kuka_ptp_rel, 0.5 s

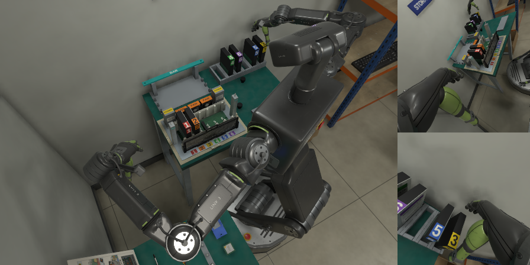R joints 109 91 -118 103 -118 52 -135, 445 -520 138, -1 0 -100, 93 -38 -1, 96, tips 15 -18 120, 21 112 121, 4 113 122, -12 113 118, -28 110 98. L joints 134 97 -115 98 -61 89 127, 346 446 271, -1 -1 -100, -49 87 -1, 96, tips 15 12 123, 21 -106 124, 4 -106 125, -13 -107 122, -28 -104 102. Torso joints 464. Base. Camera -106 602 1136, 36 -39 -85, -76 -65 -2

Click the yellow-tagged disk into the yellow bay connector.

R: PTP_REL {A1 -0.54, A2 -0.31, A3 -0.27, A4 0.01, A5 -0.54, A6 -0.59, A7 0.82}
